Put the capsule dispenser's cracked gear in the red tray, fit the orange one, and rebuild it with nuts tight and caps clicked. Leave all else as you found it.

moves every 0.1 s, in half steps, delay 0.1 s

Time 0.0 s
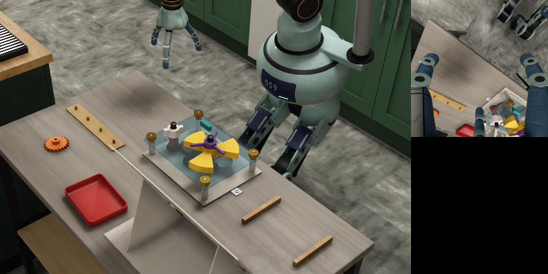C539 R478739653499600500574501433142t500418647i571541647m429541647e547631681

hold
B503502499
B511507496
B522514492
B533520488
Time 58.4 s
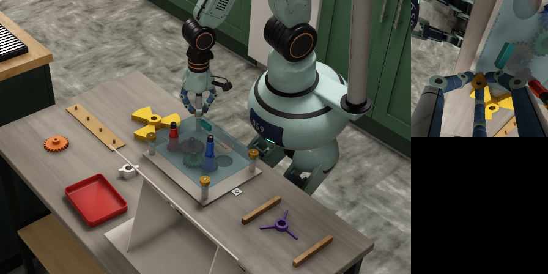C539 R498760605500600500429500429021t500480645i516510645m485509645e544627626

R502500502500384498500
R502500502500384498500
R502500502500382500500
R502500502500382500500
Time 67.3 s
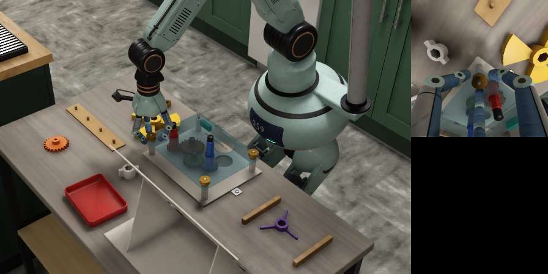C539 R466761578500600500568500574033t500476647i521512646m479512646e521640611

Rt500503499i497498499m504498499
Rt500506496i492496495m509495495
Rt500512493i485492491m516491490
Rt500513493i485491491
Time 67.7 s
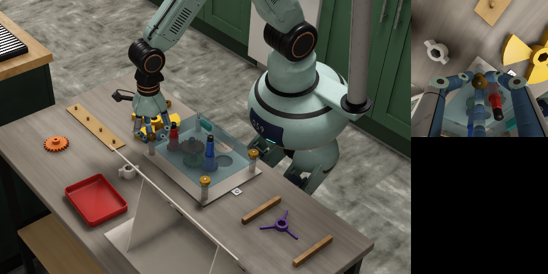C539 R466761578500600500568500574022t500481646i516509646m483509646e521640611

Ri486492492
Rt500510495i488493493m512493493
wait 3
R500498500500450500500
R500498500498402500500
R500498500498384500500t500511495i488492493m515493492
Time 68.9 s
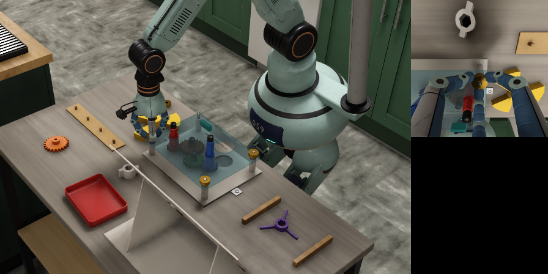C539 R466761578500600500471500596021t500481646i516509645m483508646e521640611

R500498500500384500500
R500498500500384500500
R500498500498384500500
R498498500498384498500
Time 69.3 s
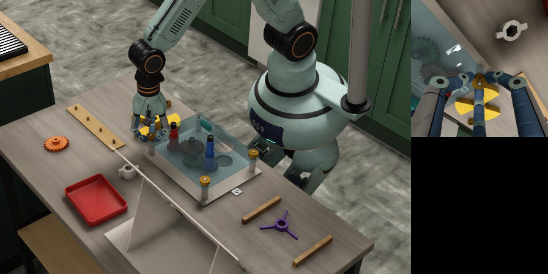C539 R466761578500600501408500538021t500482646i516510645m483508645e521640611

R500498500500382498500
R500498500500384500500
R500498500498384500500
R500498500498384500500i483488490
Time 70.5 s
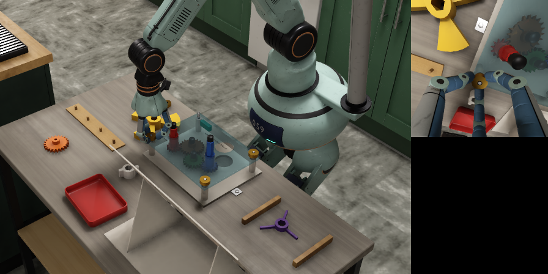C539 R466761578500600500563500422021t500482646i516509646m484509645e521640611

R500498500500384500500
R500498502498384500500
R500498502498392500500
R500498500500432500500
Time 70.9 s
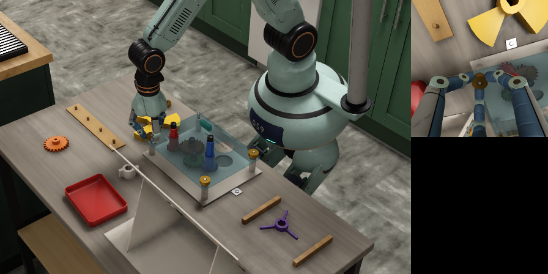C539 R466761578500600500600500499021t500482646i516509646m484509645e521640611

R500498500500476500500
Rt500512494i486490491m516492491
Rt500509496i489491494m513494494
hold
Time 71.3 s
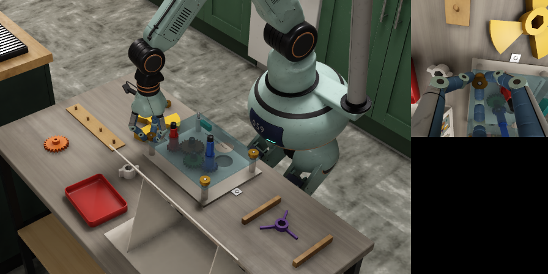C539 R466761578500600500596500529021t500481646i516509646m484509646e521640611

Rm513494493
R500498502
R500496502
Rt500511495i488491493m514493492
Rt500512494i486490491m516492491
Rt500514493i483489490m518491489
Rt500515493i483488489m519490489
Rt500508497i491494495m510495495
Rt500499500i500500501m500500501
Rt500498500i502501500m498501500
Rt500496500i503502500m497502500
Ri503501499
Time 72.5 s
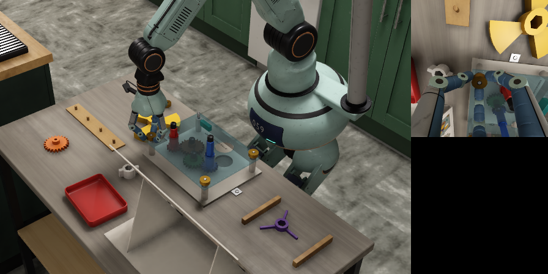C539 R466761578500600500596500529025t500479646i518510646m481510647e521640611

Ri502501500
hold
Rt500499500i501501501m499501500
R500502500500526500500
R500502500502574500500t500499500i501501500m499501500
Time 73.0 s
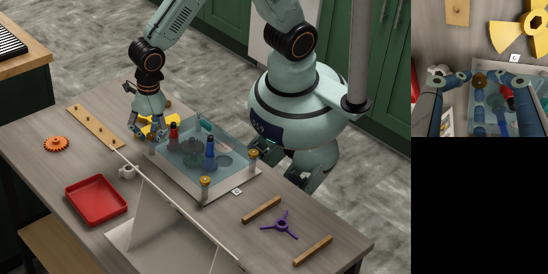C539 R466761578500600500598500522031t500476646i520511646m480511646e521640611

R500500500502606500500t500499500i501501500
R500500500500616500500m499501500
R500500500500616500500
R500500500502616500500
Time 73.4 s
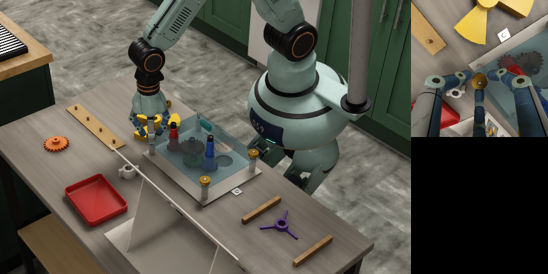C539 R466761578500600500587500451033t500475646i521512646m479512646e521640611

R500500500502618500500
R500500500502616500500
R500500500500618500500
R500500500500618502500
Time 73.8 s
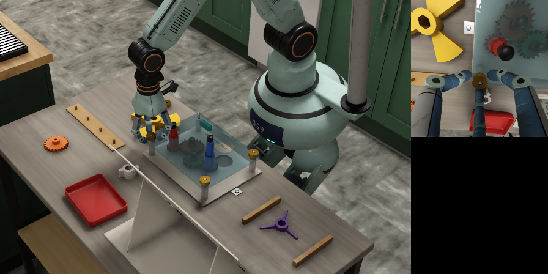C539 R466761578500600500517500401033t500475646i521512646m478513646e521640611

R500500500502618500500
R500500500502616500500
R500500500500618500500
R500500500500618500500
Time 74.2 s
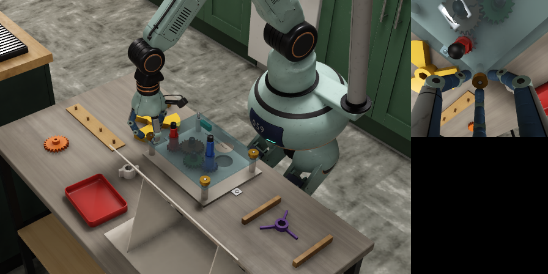C539 R466761578500600501433500426033t500475646i521512646m478513646e521640611

R500500500502616500500
R500500500502616500500
R500500500500618502500
R500500500500618502500
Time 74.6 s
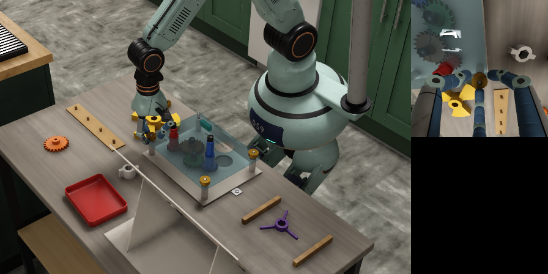C539 R466761578500600500400500505033t500475646i521512646m478513646e521640611

R500500500502616500500
R500500500502618500500
R500500500500618500500
R500500500500618502500
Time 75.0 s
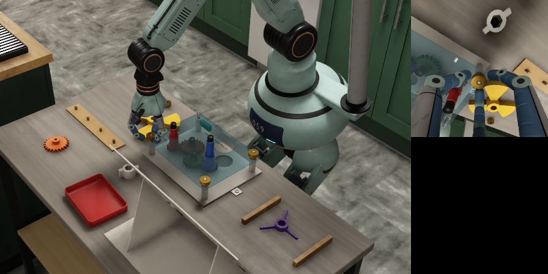C539 R466761578500600500442500581033t500475646i521512646m478513646e521640611

R500500500502616502500
R500500500502618500500
R500500500500616500500t500510500i491495500m509495500
R500500500500618500500t500503499i495497498m505497498
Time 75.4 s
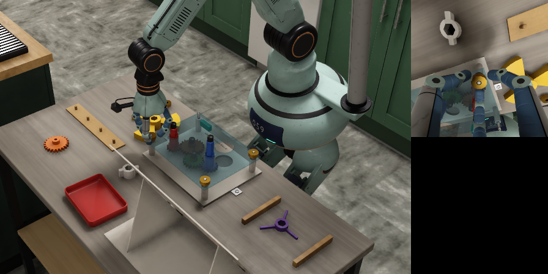C539 R466761578500600500537500593030t500477646i520512647m480512646e521640611

R500500500502590500500t500510496i487493494m512493494
R500502500502542500500t500515492i482490489m518489489
R500500500500484500500t500514494i484492492m515490492
R500498500498428500500t500509496i488495494m511492494
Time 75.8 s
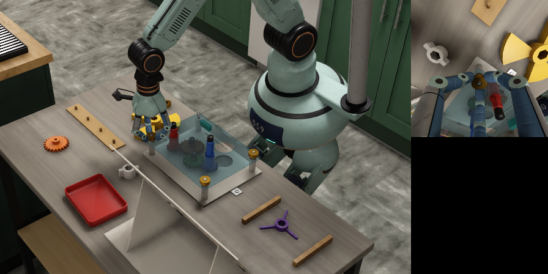C539 R466761578500600500565500576021t500481645i516508645m484510645e521640611

R500498500498394500500m512492494
R502498500500384500500t500510496i487494494m513491493
R502498500500384500500t500512495i486493493m515490492
R502500500498382500500t500514493i483492491m517490490
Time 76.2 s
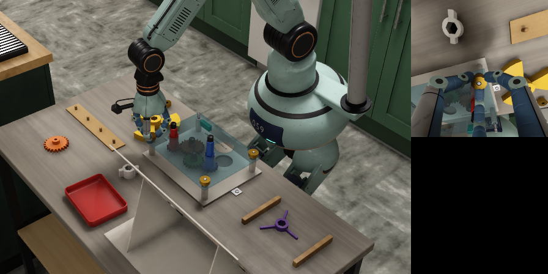C539 R466761578500600500498500600021t500481645i516508645m483509645e521640611

R502500500498384498500t500515493i482492490m518489490
R502498502500384498500
R502498502500382500500
R502500502498384500500
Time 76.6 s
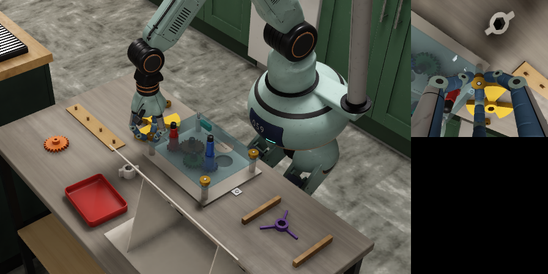C539 R466761578500600500421500561021t500481645i515508645m484509645e521640611

R502500502498384498500
R500498504500384498500
R500498504500382500500
R500500502498382500500
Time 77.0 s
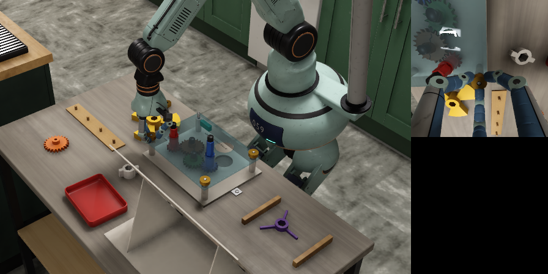C539 R466761577500600500403500477021t500481645i516508645m484510645e521640611

R500500502498384500500
R500498504500384500500
R498498502500384500500
R498500502500384500500m517487490
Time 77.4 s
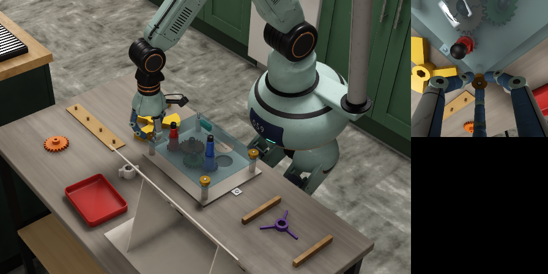C539 R466761578500600500457500410021t500482645i516508645m484510645e521640611

R498500502500382500500
R498498502500384500500
R498500500500384498500
R498500500500382498500
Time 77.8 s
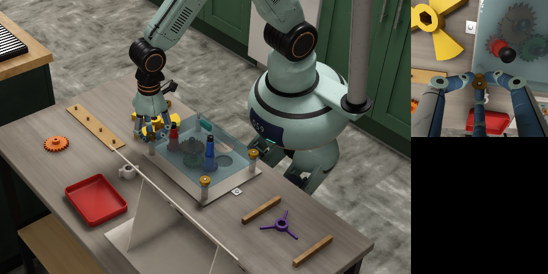C539 R466761578500600500543500410021t500482645i515509645m483510645e521640611

R498498500498382500500
R498500500498384500500
R498500500500384500500
R500500500500384500500
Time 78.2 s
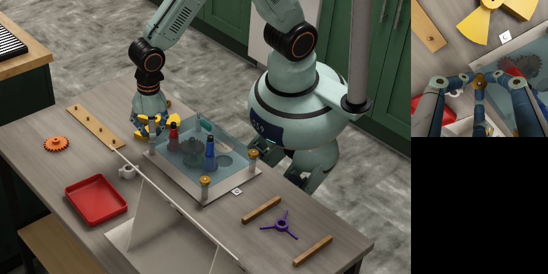C539 R466761578500600500599500488021t500482645i515509645m483509646e521640611

R500500500498410500500
R500500500500456500500
Rt500511495i486493493m515489491
R500500498500500500500t500509496i489495495m512491493
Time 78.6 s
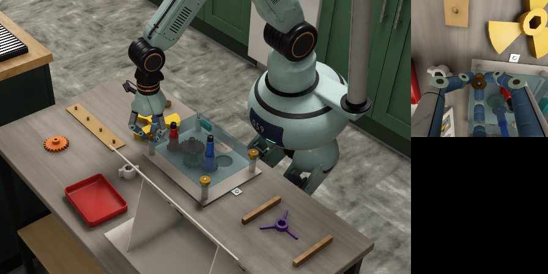C539 R466761578500600500596500529021t500482645i515509645m483509646e521640611

hold
Rt500510495i488494494m513491493
Rt500505498i494497497m507495497
Rt500501500i499500500m501500500
Rt500498500i502501500m498501500
R500500500t500497500i503502500m497501500
hold
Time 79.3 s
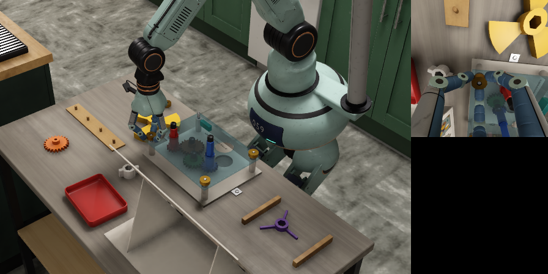C539 R466761578500600500596500529026t500479646i517510646m481511646e521640611

Ri501501500
Rt500499500i502501500m499501500
Rt500498500
R500500500500526500500t500498501i503501501m499501501
R500500500500574500500i502501501
R500500500502606500500
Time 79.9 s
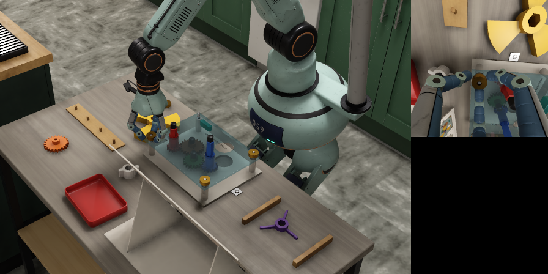C539 R466761578500600500599500513032t500476646i521512646m479512646e521640611

R500500500502616500500t500499500m500501500
R500500500500616500500
R500500500500618500500
R500500500502616500500
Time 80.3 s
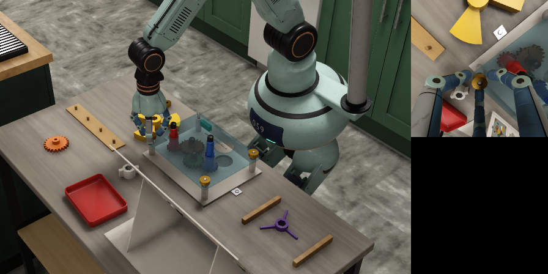C539 R466761578500600500580500441033t500475647i521512647m479512647e521640611

R500500500502616500500
R500500500502618500500
R500500500500618500500
R500500500500616502500
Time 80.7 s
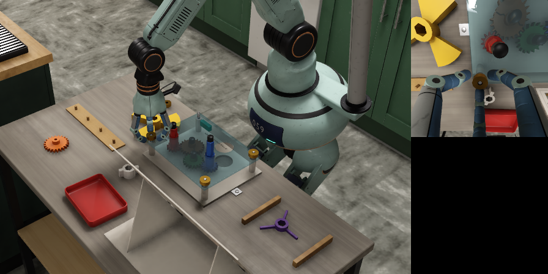C539 R466761578500600500504500400033t500475647i521512647m479513647e521640611

R500500500502616500500
R500500500502616500500
R500500500500618500500
R500500500500616500500
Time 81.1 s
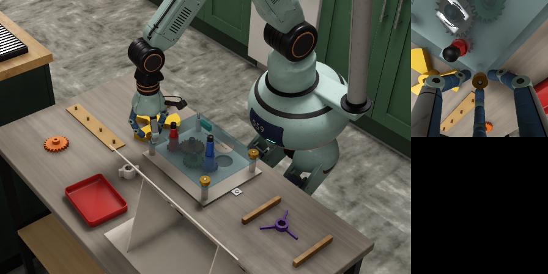C539 R466761578500600501425500434033t500475647i521512647m479513647e521640611

R500500500502616500500
R500500500502616500500
R500500500500616502500
R500500500500616502500
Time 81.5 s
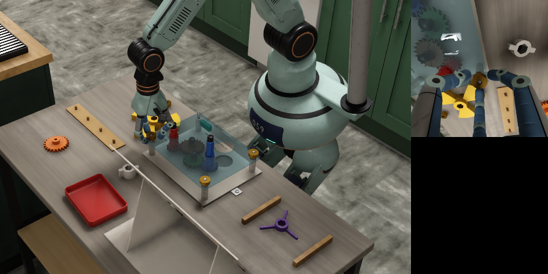C539 R466761578501600500401500517033t500475647i521512647m479513647e521640611

R500500500502618500500
R500500500502616500500
R500500500500616500500
R500500500500616500500
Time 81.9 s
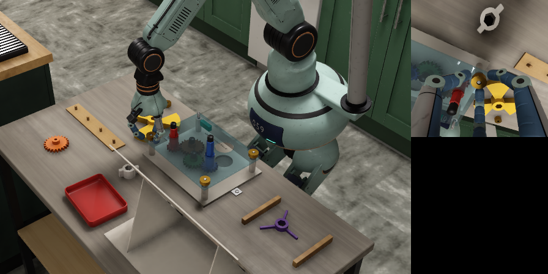C539 R466761578500600500461500592033t500475647i521512647m479513647e521640611

R500500500502618500500
R500500500502616502500t500511500i491495500m509494500
R500500500502616502500t500504499i495497498m505497498
R500500500500590500500t500504500i497498500m503498500
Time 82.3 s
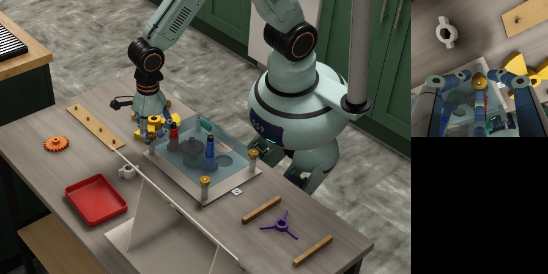C539 R466761578500600500537500593030t500477647i520511647m480512647e521640611

R500500500500544500500t500503499i497499499m503498499
R500500500500482500500t500510496i488494495m511492495
R500500500500426500500t500516493i481490490m519488489
R500500500500394500500t500513494i484491491m517490491
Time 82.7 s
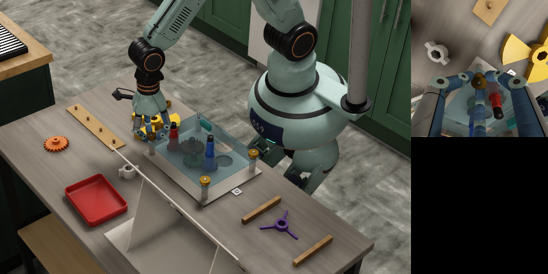C539 R466761578500600500565500576023t500481647i517509646m483510647e521640611

R502500500500384500500t500514494i484491491m518490490
R502500500498384498500t500515493i483490490m520489489
R502500500498384498500t500517492i480489488m522488487
R502500500500382500500
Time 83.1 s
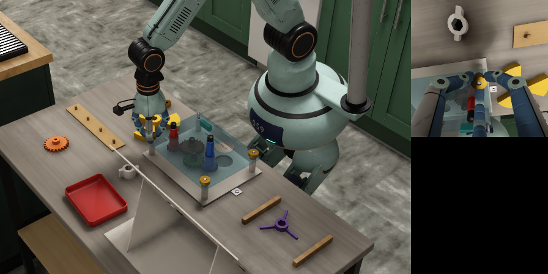C539 R466761578500600500487500599021t500481646i516508646m484510646e521640611

R502500502500382500500
R502500502500382498500
R502500502498382498500
R502500502498384500500
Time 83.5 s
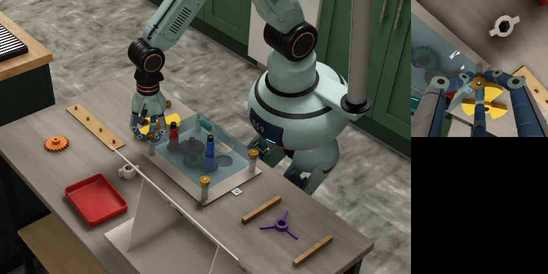C539 R466761577500600500409500542020t500482646i516508646m484510646e521640611

R502500502500384500500
R500500502500382500500
R500500504500384498500
R500498504500382498500
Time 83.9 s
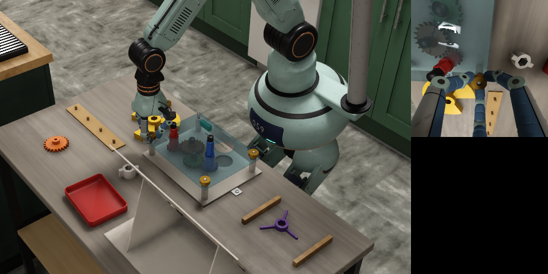C539 R466761577500600500406500467020t500482646i516507646m485510646e521640611

R500500502500384500500i478490487
R498500502498384500500
R498498502498382498500
R498500502500382500500
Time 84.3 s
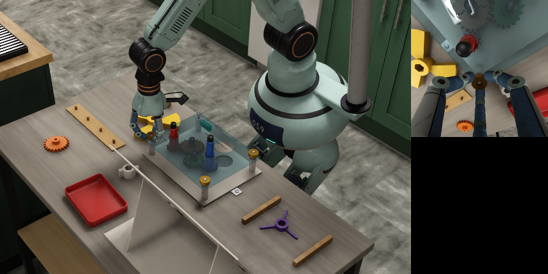C539 R466761578500600500467500406020t500482646i516508646m485510646e521640611

R498500502500382500500
R498498502500382500500
R498500500498384500500
R498500500498384500500
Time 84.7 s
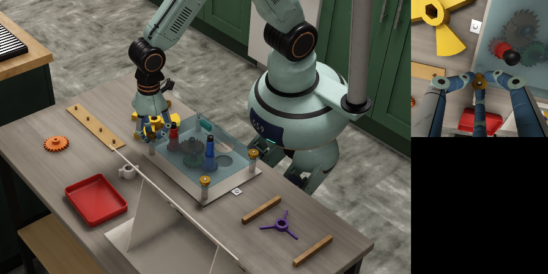C539 R466761578500600500553500415020t500482646i516508646m484511646e521640611

R498500500500382500500
R498500500500384500500
R500500500500382500500
R500500500500410500500
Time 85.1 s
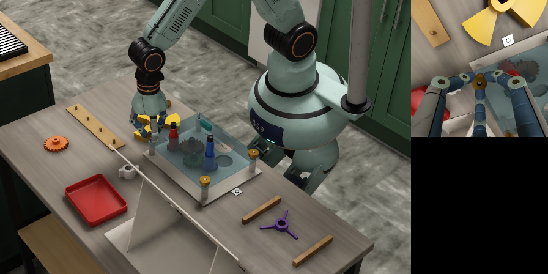C539 R466760578500600500599500488020t500482646i516508646m484510646e521640611

R500500500500458500500
hold
hold
hold
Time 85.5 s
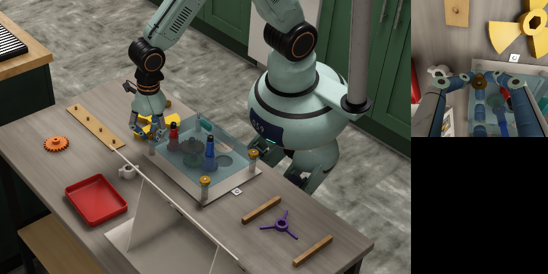C539 R466760578500600500596500529020t500482646i516508646m484510646e521640611

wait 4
R502502498t500508496i489495494m512493494
Rt500501500i499500500m501500500
Rt500498500i502501500m498501500
R500502500t500496500i503502500m496502500
Rt500495500i504503500m495502500
Rt500495500i504503500
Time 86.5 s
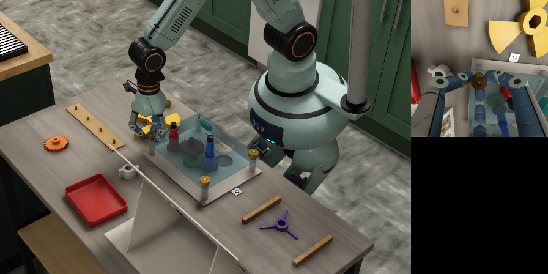C539 R466761578500600500596500528026t500479647i518510646m482511647e521640611

Rt500497500
Rt500499500i501501500m499500500
R500498500500526500500
R500498500500572500500
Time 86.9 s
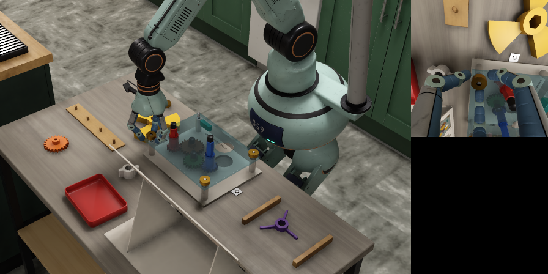C539 R466761578500600500596500528034t500475647i522512646m478513647e521640611

R500500500500604500500
R500502500500614500500
R500500500502616500500
R500500500502618500500
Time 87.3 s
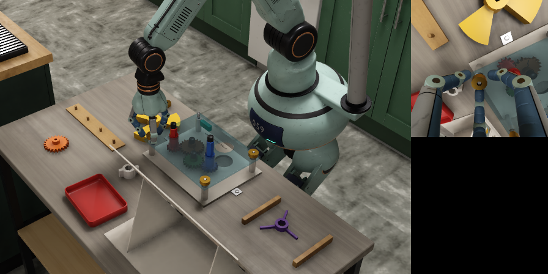C539 R466761578500600500592500461034t500475647i522512646m478513647e521640611

R500500500500616500500
R500500500500616500500
R500500500502616500500
R500500500502618500500
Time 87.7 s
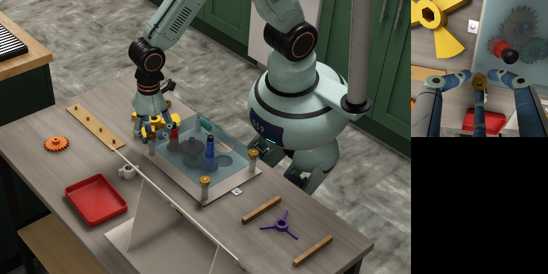C539 R466761578500600500516500401034t500475647i522512646m478513647e521640611

R500500500502616500500
R500500500500616500500
R500500500500618502500
R500500500502618502500
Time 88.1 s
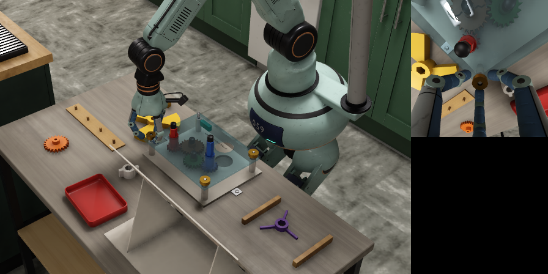C539 R466761578500600500442500418034t500475647i522512646m478513647e521640611

R500500500502618500500
R500500500500616500500
R500500500500616500500
R500500500500618500500
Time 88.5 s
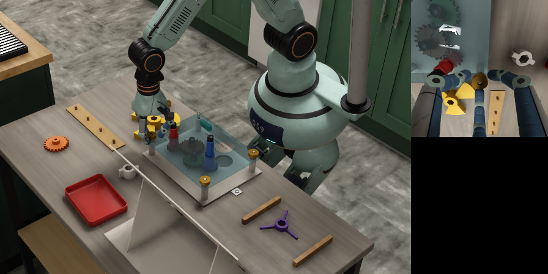C539 R466761578500600500400500493034t500475647i522512646m478513647e521640611

R500500500502616500500
R500500500502618500500
R500500500500616502500
R500500500500616502500
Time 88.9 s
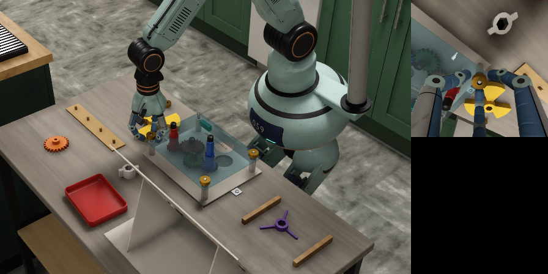C539 R466761578501600500433500574034t500475647i522512646m478513647e521640611

R500500500502618500500
R500500500502618500500
R500500500502616500500t500511500i491495500m509495500
R500500500502616500500t500504499i495497499m506497498
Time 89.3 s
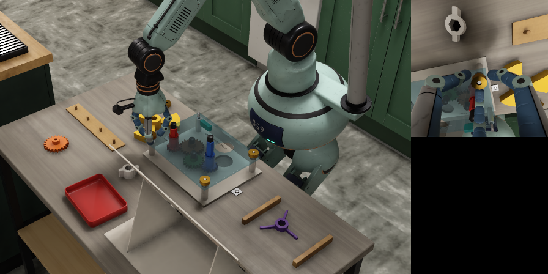C539 R466761578500600500515500599034t500475647i522512646m478513647e521640611

R500500500500590502500t500510496i487493495m514492494
R500500500500544502500t500514492i482490489m518489489
R500498500500484500500i484491491m515489491
R500498500500428500500t500510496i489494494m511491494
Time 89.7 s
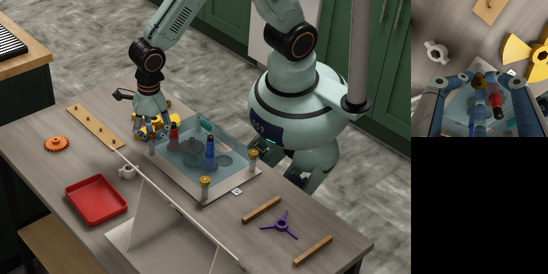C539 R466761578500600500570500571021t500480646i516509645m485510646e521640611

R500498500500394500500
R500498498498384500500t500511495i489492493m512491493
R500498498498382498500t500513494i487491492m514490491
R500498500500382500500t500514493i485489490m516488490
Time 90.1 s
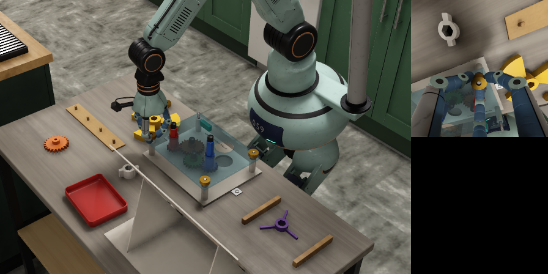C539 R466761578500600500509500600021t500481646i515510645m484510646e521640611

R502498500500384500500t500515493i484488490m517487489
R502498500498384498500
R502498500498382498500
R502498500500384500500
